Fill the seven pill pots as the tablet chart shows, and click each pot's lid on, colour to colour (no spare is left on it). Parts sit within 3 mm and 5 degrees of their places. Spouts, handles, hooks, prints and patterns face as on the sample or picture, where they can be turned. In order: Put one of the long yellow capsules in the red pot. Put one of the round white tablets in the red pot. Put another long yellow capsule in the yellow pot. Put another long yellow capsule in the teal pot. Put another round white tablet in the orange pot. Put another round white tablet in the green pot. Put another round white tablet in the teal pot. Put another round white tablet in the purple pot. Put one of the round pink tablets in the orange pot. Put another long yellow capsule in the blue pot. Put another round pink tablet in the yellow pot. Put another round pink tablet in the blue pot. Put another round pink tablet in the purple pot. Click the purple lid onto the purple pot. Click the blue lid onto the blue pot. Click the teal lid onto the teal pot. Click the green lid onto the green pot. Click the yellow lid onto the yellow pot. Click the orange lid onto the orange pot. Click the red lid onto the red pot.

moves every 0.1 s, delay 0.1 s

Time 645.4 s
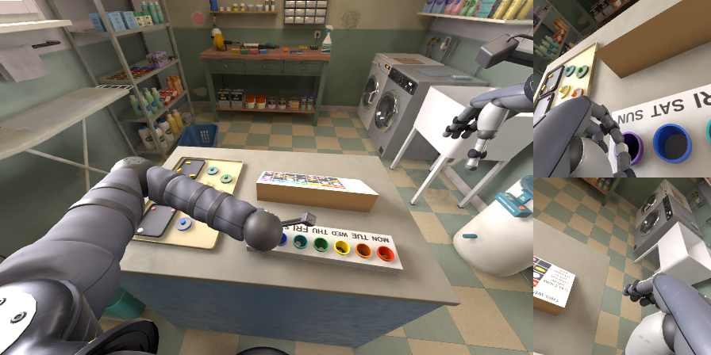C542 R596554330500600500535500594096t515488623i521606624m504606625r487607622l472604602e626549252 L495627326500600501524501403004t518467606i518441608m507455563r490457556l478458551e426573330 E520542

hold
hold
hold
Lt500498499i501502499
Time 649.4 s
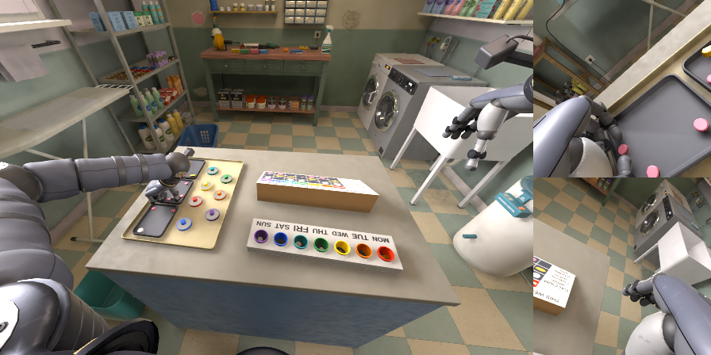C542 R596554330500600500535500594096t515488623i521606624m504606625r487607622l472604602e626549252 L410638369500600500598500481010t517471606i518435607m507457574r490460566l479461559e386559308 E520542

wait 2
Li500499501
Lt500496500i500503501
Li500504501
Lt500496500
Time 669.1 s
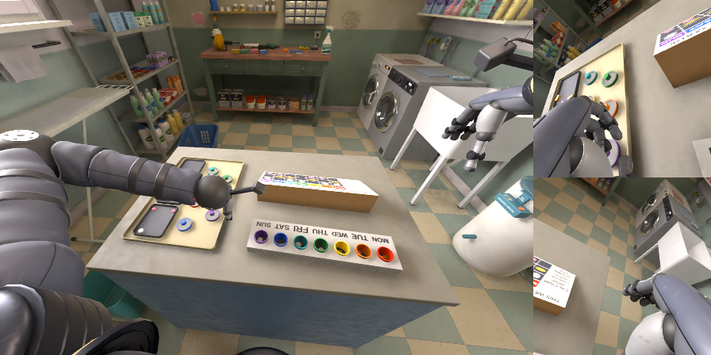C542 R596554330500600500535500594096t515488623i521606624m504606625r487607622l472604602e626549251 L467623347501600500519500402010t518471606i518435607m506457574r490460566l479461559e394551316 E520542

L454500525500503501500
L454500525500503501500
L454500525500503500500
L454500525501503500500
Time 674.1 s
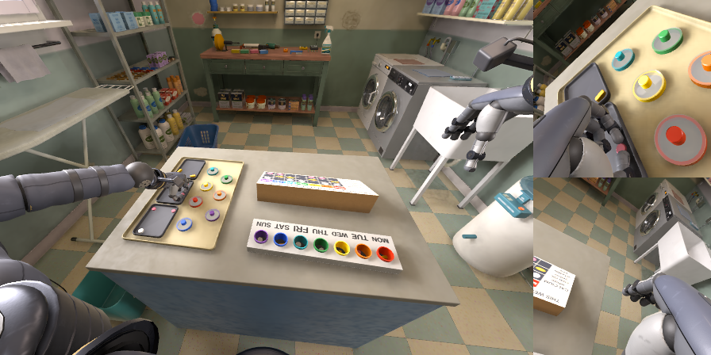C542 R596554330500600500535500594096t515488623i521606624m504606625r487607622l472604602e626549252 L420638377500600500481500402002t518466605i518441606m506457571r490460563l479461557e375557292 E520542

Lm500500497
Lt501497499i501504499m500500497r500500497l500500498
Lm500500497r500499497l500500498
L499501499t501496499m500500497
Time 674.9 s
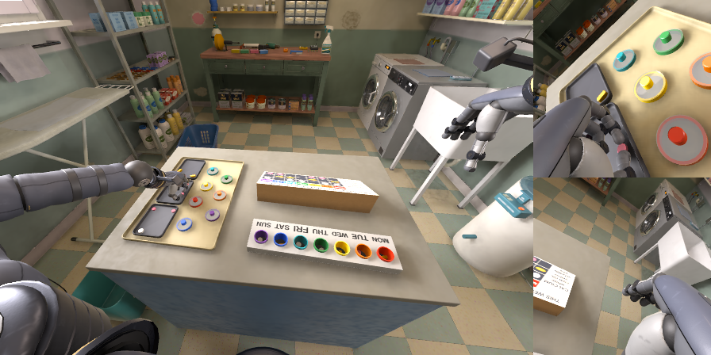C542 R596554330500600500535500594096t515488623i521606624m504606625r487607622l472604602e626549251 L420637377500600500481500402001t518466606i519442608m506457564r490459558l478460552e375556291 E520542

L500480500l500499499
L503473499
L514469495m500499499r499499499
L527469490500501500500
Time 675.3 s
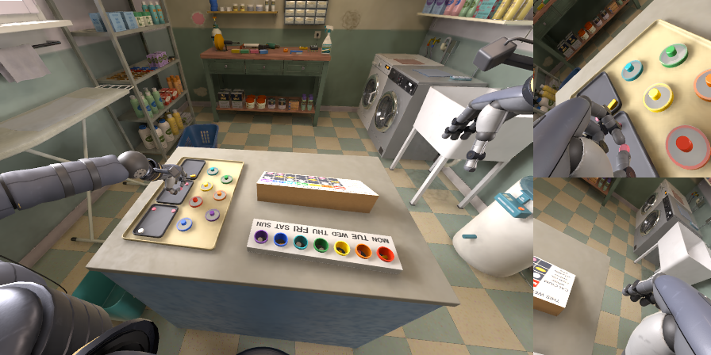C542 R596554330500600500535500594096t515488623i521606624m504606625r487607622l472604602e626549251 L421628376500600500481500402001t518465606i519442608m506456563r490458557l478459551e373556288 E520542

L540479486500502500500
L548491483500502500500
L552498482500502500500
Re499500500 L552500481500503500500e514495525
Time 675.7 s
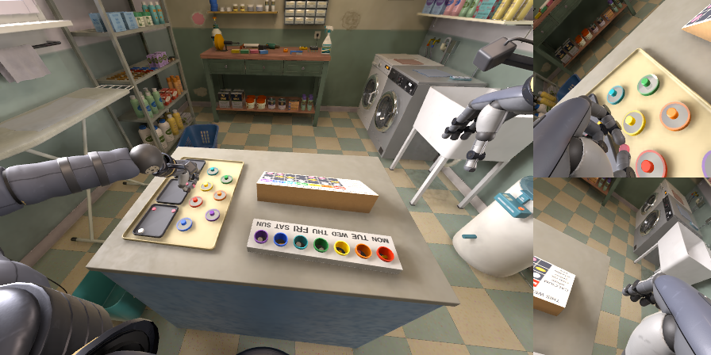C542 R596554330500600500535500594096t515488623i521606624m504606625r487607622l472604602e626549252 L438620370500600500479500402002t518465606i519442608m506455563r489457556l478459551e374555291 E520542

L552501481499503500500e517493528
L552499481500503500500
L552500481500503500500
L552500481500503500500
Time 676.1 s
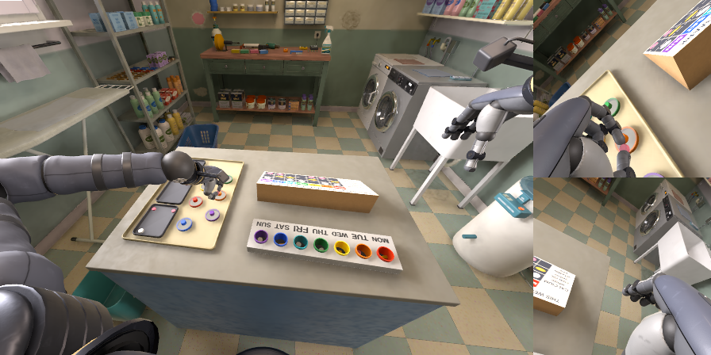C542 R596554330500600500535500594096t515488623i521606624m504606625r487607622l472604602e626549252 L461620361500600500474500403002t518465606i519442608m506455563r489457556l478459551e381553302 E520542

L552501481500503500500e532497534
L552500481500504499500e536497533
L552499481500504499500e541497532
L551500481499503500500e545498531
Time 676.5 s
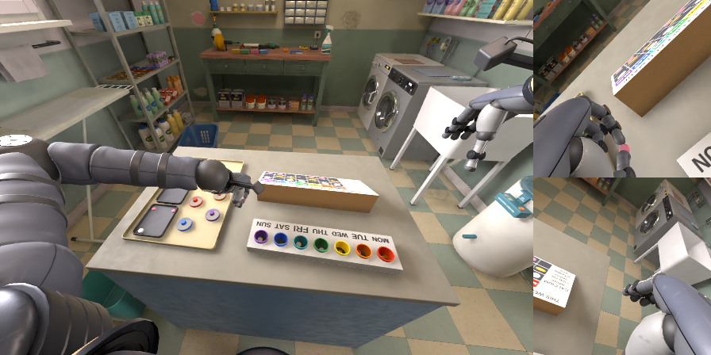C542 R596554330500600500535500594096t515488623i521606624m504606625r487607622l472604602e626549252 L483620353500600500470501405002t518465606i519442608m506455563r489457556l478459551e395552316 E520542

L551500481500503500500e546500528
L552500482500503500500e549501526
L552499482500503500500e551500522
L552500481500504500500e552500518
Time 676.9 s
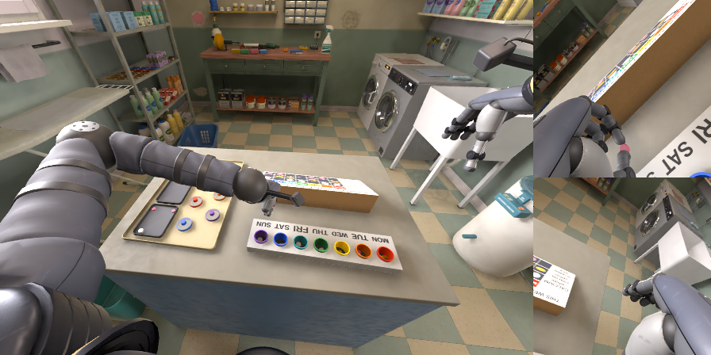C542 R596555330500600500535500594096t515488623i521606624m504606625r487607622l472604602e626549251 L509621344500600500465500406002t518465606i519442608m506455563r489457556l478459551e422553331 E520542

L551501480500504500500e554505513
L551499480500503500500e552503510
L550500479500503500500e554504505
L550499478500503499500e554504501
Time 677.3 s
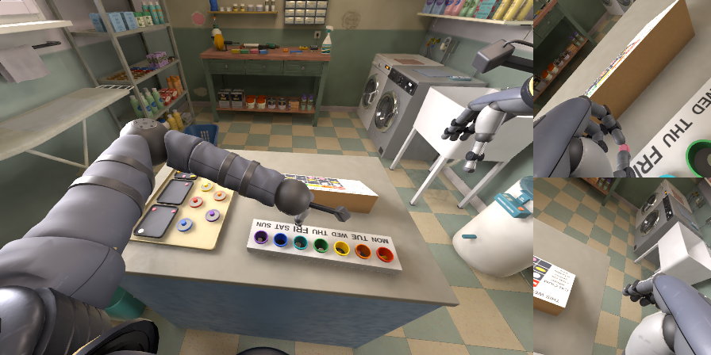C542 R596555330500600500535500594096t515488623i521606624m504606625r487607622l472604602e626550251 L528621336500600500461500408002t518465606i519442608m506455563r489457556l478459551e439554335 E520542

L549500476500503499500e552505498
L547500475e550503495
L536508473500502500500
L523516475500502500500
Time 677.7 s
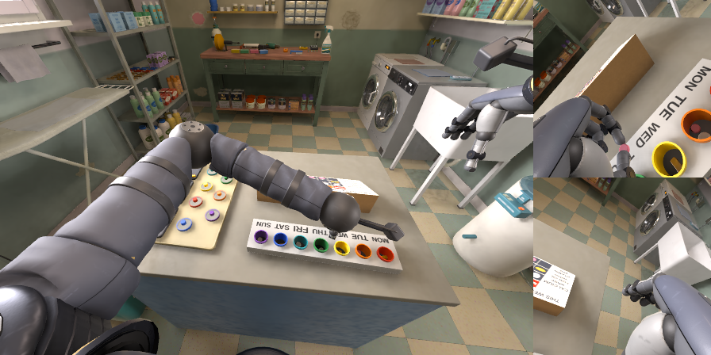C542 R596554330500600500535500594096t515488623i521606624m504606625r487607622l472604602e626549252 L549621325500600500457500410002t518465606i519442608m506455563r489457556l478459551e462554334 E520542

L511520484500502500500
L503519495
L499512500
hold
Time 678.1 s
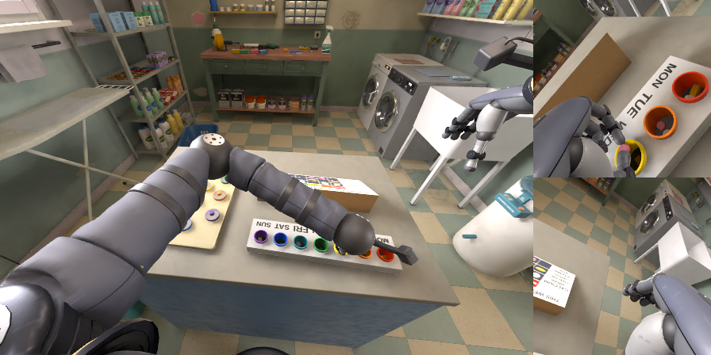C542 R596554330500600500535500594096t515488623i521606624m504606625r487607622l472604602e626549252 L553629319500600500455500411002t518465606i519442608m506455563r489457556l478459551e471561332 E520542

hold
L500500499
Lt500497498i500504498
L500499500t500499499i500501499
L500498500t500501500i500499500
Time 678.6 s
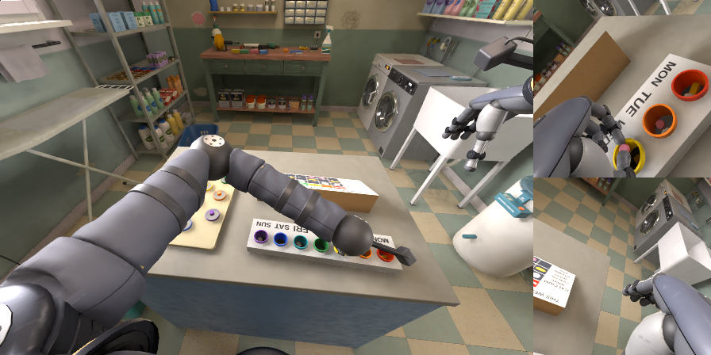C542 R596554330500600500535500594096t515488623i521606624m504606625r487607622l472604602e626549252 L553629319500600500455500411002t518466606i519443608m506455563r489457556l478459551e471561332 E520542

L500498500t500502500i500497500
L499496500t500504501i500496500
L499486500t500505500i499493500m500501504r500502502l501501502
L497476501t500504500i499495500m500501506r500501504l500501503e496482502
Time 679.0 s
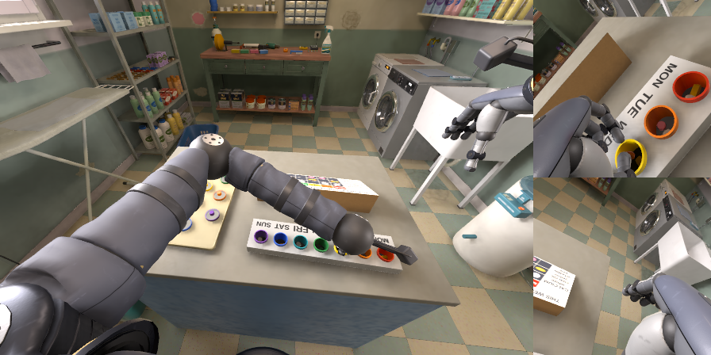C542 R596554330500600500535500594096t515488623i521606624m504606625r487607622l472604602e626549252 L553627320500600500455500411006t518468607i519439608m506455563r489457556l478459551e471560332 E520542

L486471507r501503505l501503504
L473472514i499499500m500500506r500501506l501501505
L461483520500501500500m500500505l501500503
L455493524m500501505r500499503l500499503e445492506
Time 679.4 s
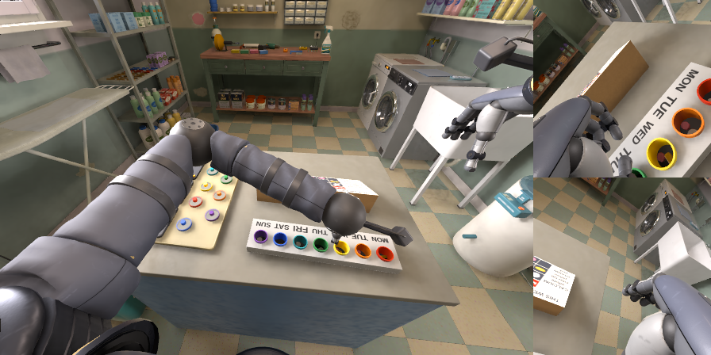C542 R596554330500600500535500594096t515488623i521606624m504606625r487607622l472604602e626549252 L543615325500600500455500411011t518471606i518435608m506456571r490460563l479461557e458552335 E520542

L452499525500502500500r500500502l500500502e444494501
L453500525r500500502e443496497
L453500525500502500500e441497493
L453499525r500500501l501500501
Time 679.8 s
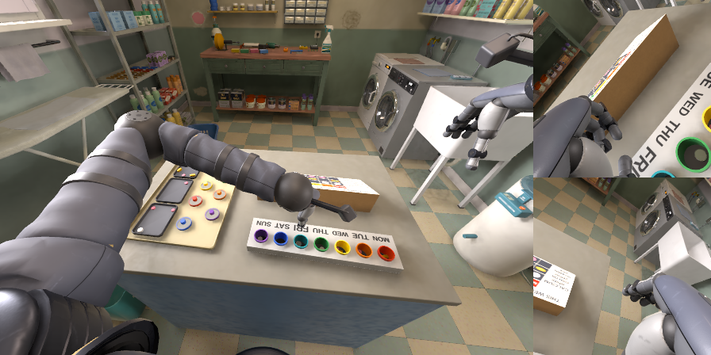C542 R596553330500600500535500594096t515488623i521606624m504606625r487607622l472604602e626549252 L525614335500600500453500412010t518471606i517435608m506457574r490460565l478461559e439549335 E520542

L452501524500501501500
L452501524500502501500
L453499526500502500500e450497477
L453500525500502500500
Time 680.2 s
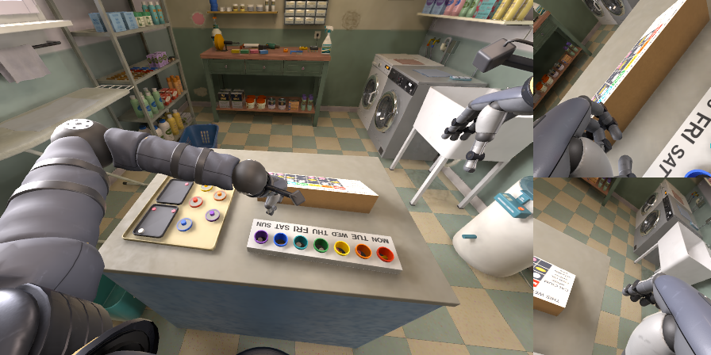C542 R596554330500600500535500594096t515488623i521606624m504606625r487607622l472604602e626549251 L502615347500600500450500413010t518471606i517435608m506457574r490460566l479461560e409550326 E520542

L452500524500502500500
L452500525500502500500
L452500525500502500500
L453500525500502500500
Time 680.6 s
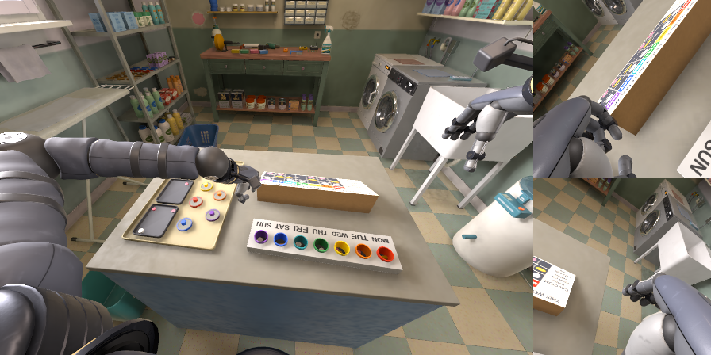C542 R596554330500600500535500594096t515488623i521606624m504606625r487607622l472604602e626549252 L484615357500600500448500415010t518471606i517435608m506457574r490460566l479461560e395551317 E520542

L453500525500502500500
L453500525500502500500
L453500525500502501500e484499479
L453500524500502501500
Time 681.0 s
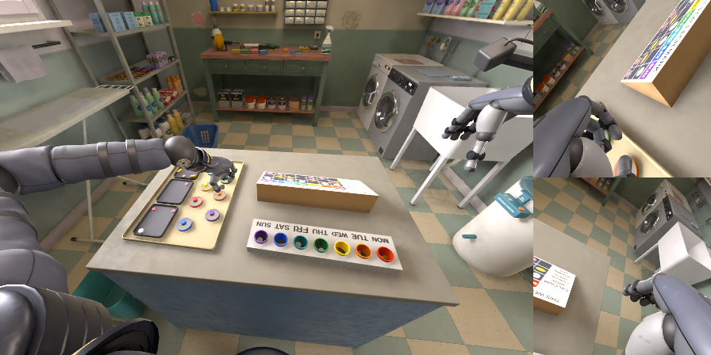C542 R596554330500600500535500594096t515488623i521606624m504606625r487607622l472604602e626549252 L463615368501600500445500416010t518471606i517435608m506457574r490460566l479461560e384552305 E520542

L453499525500502500500
L452500525500502500500
L452500525
L453501524501502501500
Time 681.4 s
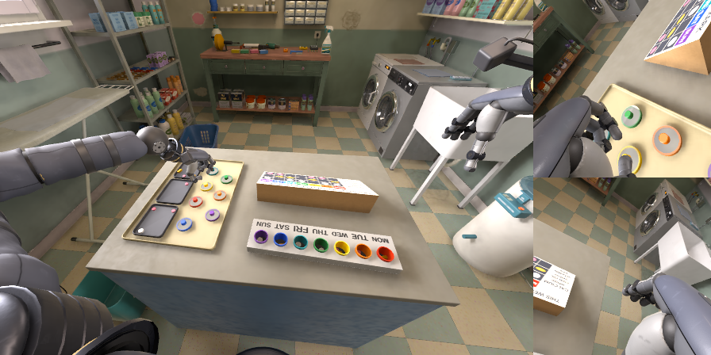C542 R596554330500600500535500594096t515488623i521606624m504606625r487607622l472604602e626549252 L442615379501600500443500418010t518471606i517435608m506457574r490460566l479461560e379553299 E520542

L454504524
L456510523500502500500
L468524517500502500500
L480535511e506504510
